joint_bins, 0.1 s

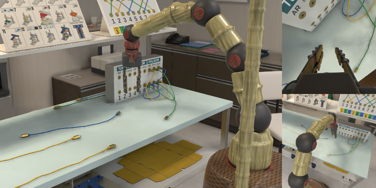R joints 2 18 18 77 -6 62 47, 690 -46 930, 9 -10 -99, -72 -69 0, 44. Torso joints 26. Base. Camera -499 1280 1467, 62 -73 -30, -76 -65 0

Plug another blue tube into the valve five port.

121 131 129 127 128 129 148 85 128 128 128 128
